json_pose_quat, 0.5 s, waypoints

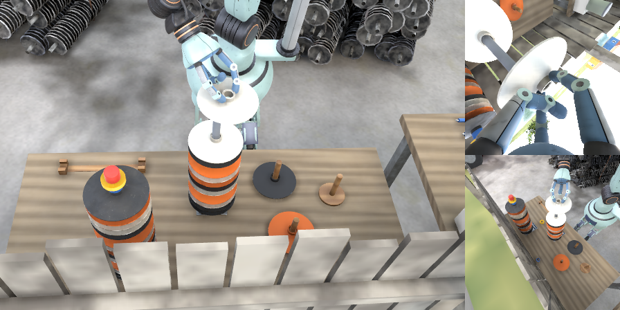R 444 -82 524, 58 53 -62, 46 40 79, 34, tips 0 28 102, 21 8 149, -22 9 149. Base. Camera 1224 -177 1335, -59 10 -80, 7 99 7
{"arm": {"position": [0.444, -0.082, 0.524], "rotation": [0.175, 0.369, 0.819, 0.402], "gripper": 0.034, "thumb": [0.000, 0.028, 0.102], "index": [0.021, 0.008, 0.149], "middle": [-0.022, 0.009, 0.149]}, "base": [0.000, 0.000, 0.000]}

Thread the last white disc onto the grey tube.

{"arm": {"position": [0.435, -0.104, 0.514], "rotation": [0.175, 0.368, 0.820, 0.402], "gripper": 0.019, "index": [0.011, 0.007, 0.145], "middle": [-0.012, 0.007, 0.146]}}
